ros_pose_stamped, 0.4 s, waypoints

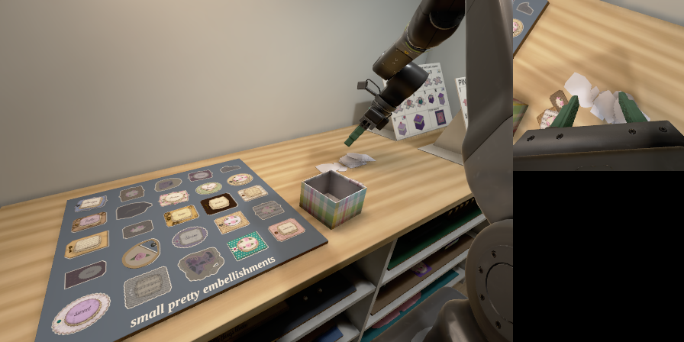R 601 -357 94, 41 32 -86, 53 -85 -7, 67. Base. Camera 85 276 403, 77 -41 -49, -48 -88 -1
pose: {position: {x: 0.6012, y: -0.3568, z: 0.0939}, orientation: {x: -0.929, y: -0.255, z: -0.247, w: 0.105}}
gripper: {position: 0.0671}
base: {forward: 0.0000, left: 0.0000, turn_left: 0.000}

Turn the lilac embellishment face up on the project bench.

pose: {position: {x: 0.6135, y: -0.4175, z: 0.0537}, orientation: {x: -0.876, y: -0.375, z: -0.264, w: 0.150}}
base: {forward: 0.0000, left: 0.0002, turn_left: 0.000}
